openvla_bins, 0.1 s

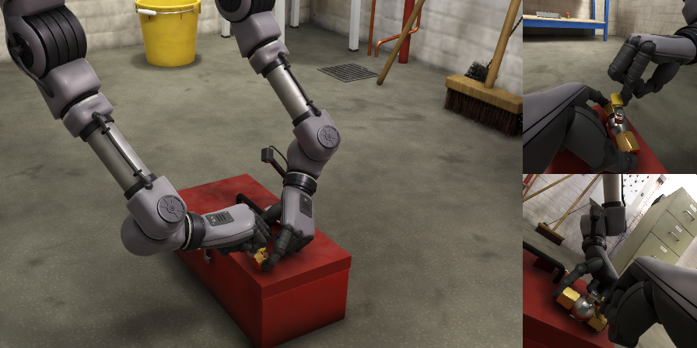R -8 131 1156, 51 61 61, 75 -66 3, 0, tips 21 44 80, 20 39 120, 5 43 74, -11 40 66, -27 37 59. L 1 149 1206, -60 78 18, -35 -45 82, 49, tips 26 -4 124, 25 -91 124, 5 -45 62, -12 -43 55, -28 -40 51. Base. Camera 838, 1 -89 -45

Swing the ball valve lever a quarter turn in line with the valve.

131 127 129 127 126 124 0 128 128 128 128 128 128 128 128 128 128 128 128 128 128 128 128 128 128 128 128 128 91 127 129 129 128 126 129 128 128 128 128 128 128 128 128 128 128 128 128
